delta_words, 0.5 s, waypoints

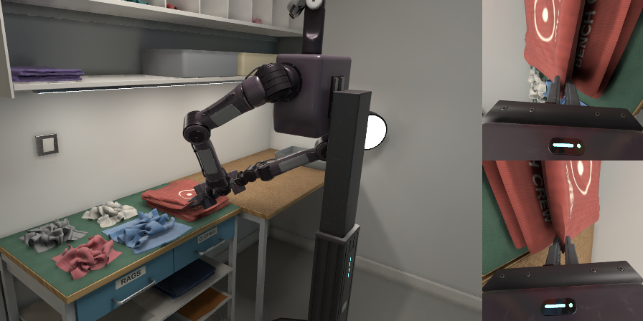R -73 639 1686, -68 57 46, -47 -82 32, 7. L -202 638 1498, -68 57 46, 47 82 -32, 7. Base. Camera 1517, 1 28 96, 100 -3 0

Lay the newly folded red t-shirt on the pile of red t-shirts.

R right 2 down 3 near 2 tipaway 1 tipleft 1 close 2 L right 3 down 3 near 2 tipleft 1 close 2 B500500500
